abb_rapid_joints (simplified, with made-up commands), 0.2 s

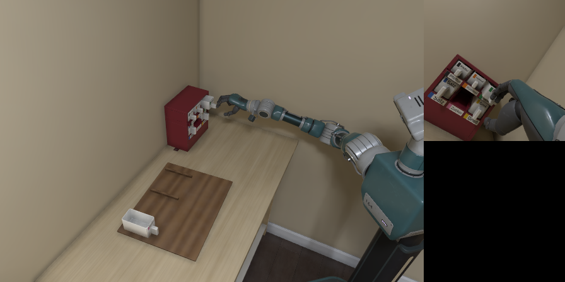R joints -33 53 55 87 37 -21 21, 392 -762 186, 55 -46 -70, 53 -46 71, 40, tips 15 19 125, 24 74 125, 7 74 125, -10 40 66, -21 39 60. Torso joints 707. Base. Camera 777 494 1050, -20 -75 -63, -97 24 2
MoveAbsJ [-33.4,53.3,55.4,87.4,37.3,-21.3,21.1], v10, fine, tool0;
g_MoveTo 39.9;
Set_thumb [15.3,19.0,124.7];
Set_index [23.8,73.9,125.4];
Set_middle [6.7,74.0,125.2];
Set_ring [-9.7,40.3,65.8];
Set_little [-21.3,39.2,59.6];
Set_torso [707.1];
Set_base [0.0,0.0,0.0];

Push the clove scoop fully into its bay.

MoveAbsJ [-30.5,55.8,51.2,82.3,37.4,-18.6,21.2], v150, fine, tool0;
Set_thumb [15.4,18.6,124.7];
Set_index [23.8,73.7,125.4];
Set_middle [6.6,73.3,125.2];
Set_little [-21.1,39.3,59.5];
